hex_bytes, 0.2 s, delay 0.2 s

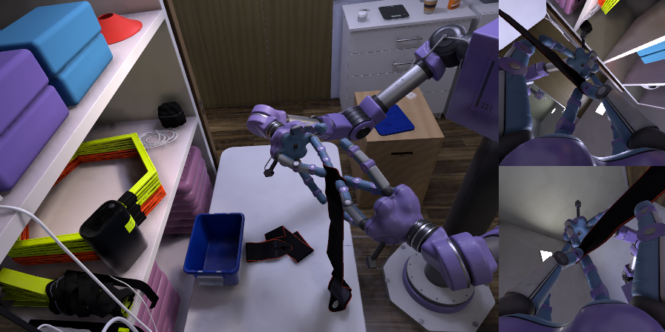R 94 605 586, 54 0 -84, 84 -1 54, 0, tips 0 -9 182, 123 0 174, 0 10 183, -128 0 172. L 138 595 519, -54 9 83, -84 0 -55, 0, tips 0 10 182, 115 0 177, 1 -8 183, -116 0 177. Camera 1140, -10 69 71, 99 15 0

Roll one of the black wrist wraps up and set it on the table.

800800800800800800E648007EF7F381F8007EB80D7F57EB7CF8007D3800800800800800800FFF800800800800800800800800800800800800
